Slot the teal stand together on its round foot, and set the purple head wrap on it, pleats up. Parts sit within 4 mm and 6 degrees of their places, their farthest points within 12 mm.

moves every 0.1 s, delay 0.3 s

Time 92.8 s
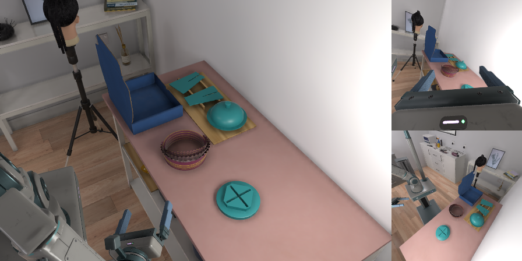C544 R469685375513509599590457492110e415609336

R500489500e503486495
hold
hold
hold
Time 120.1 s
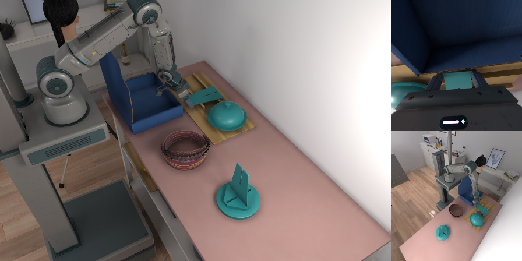C544 R490767570537591518456500590065e457631531

hold
R500492500500499501500
R500482499502497501500
R501473491506494502500
R503469481509490502500
R505466473511486502500
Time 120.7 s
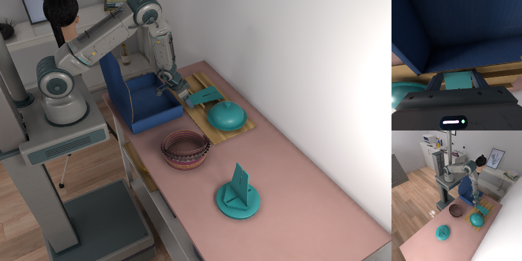C544 R490766570537591518455500589065e456630531

R506463469510484501500
R506461466508484499500
R506461464506484498500
R507461463503484497500
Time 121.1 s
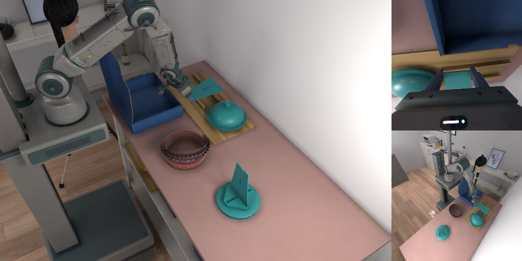C544 R491753564530589533443489581065e457622508

R507462462500485496500
R506463462497486494500
R507463462494486493500
R508465461491487494500
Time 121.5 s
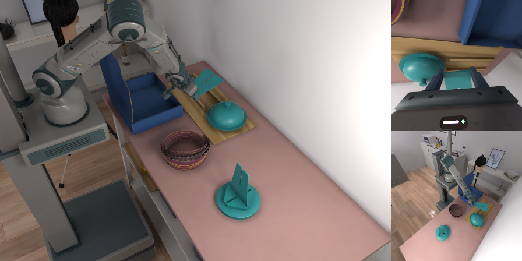C544 R494734546522585548423485562065e446612475

R508466462489488494500
R509469463487488493500
R509471463486489493500
R510473465485491494500
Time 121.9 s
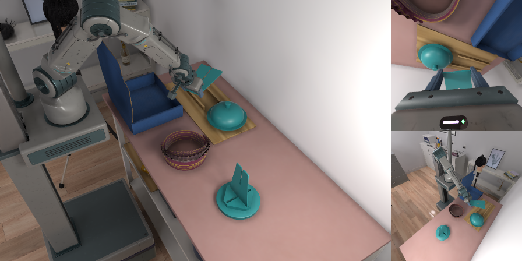C544 R497720531520587544412497547065e436605470

R510475465485492495500
R510476467484492495500
R511478467484493495500
R511479468484493496500
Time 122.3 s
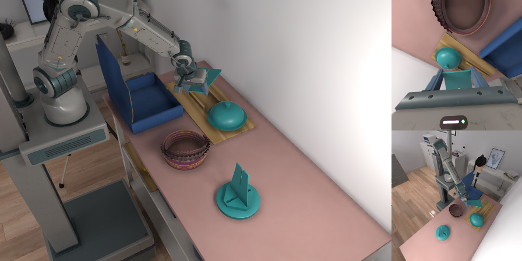C544 R501707515523593529406514531065e424596474

R512479468483493496500
R512480468483494496500
R512481469483494497500
R513482468482494497500
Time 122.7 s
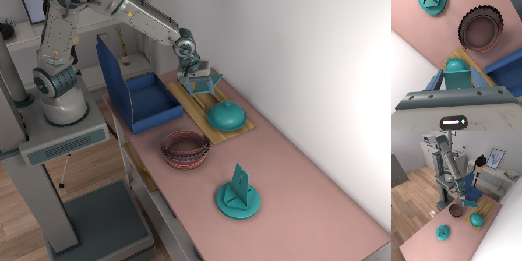C544 R505697501527596509404526514065e418591479

R514482468482494497500
R515482468483494498500
R516483467483495498500
R517484465482495498500
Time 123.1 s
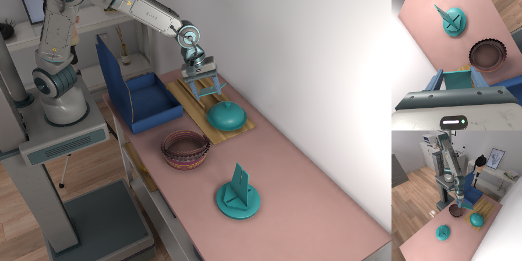C544 R511689486532594487405532497065e417590484

R518484465482495498500
R519485465482495499500
R520486464482495499500
R519487465482495499500
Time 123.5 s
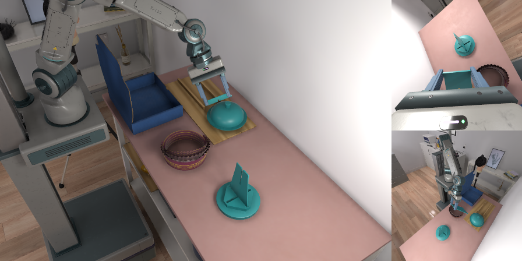C544 R518681472537587466407532480065e418590486

R518487467482495499500
R518488468482496499500
R518490469482496500500
R517492471482496500500
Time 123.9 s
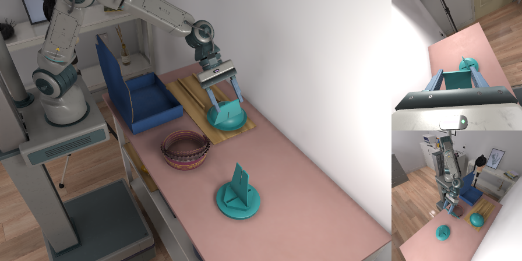C544 R527675456541574447410525465065e423592486

R514496474483496500500
R511501480485497501500
R509508486487497501500
R505515492490498500500
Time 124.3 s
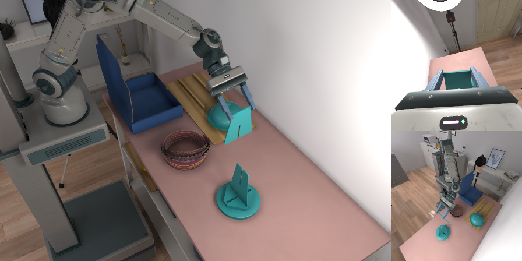C544 R534671442545558432412514454065e430596486

R501520497493498500500
R500519499495499500500
R500514500497500500500e508507497
R500508500
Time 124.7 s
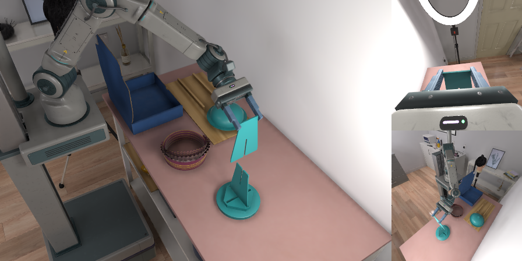C544 R538674436548544424414504448065e436601487

hold
hold
hold
R501506501500500501500
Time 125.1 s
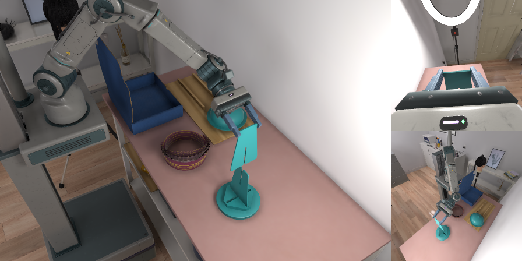C544 R538680435548540422415501448065e440604486

R501512502
R501515502501500501500
R501514501501500501500
R501511500
